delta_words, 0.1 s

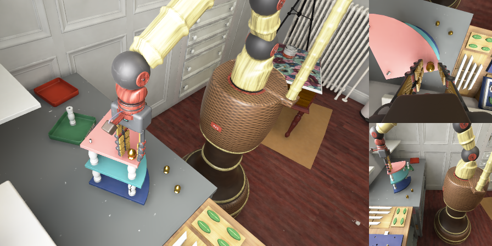R -71 597 467, 0 100 0, 89 0 -46, 42. Base. Camera 1628, 10 70 71, 99 -14 0

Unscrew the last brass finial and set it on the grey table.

R left 1 close 40
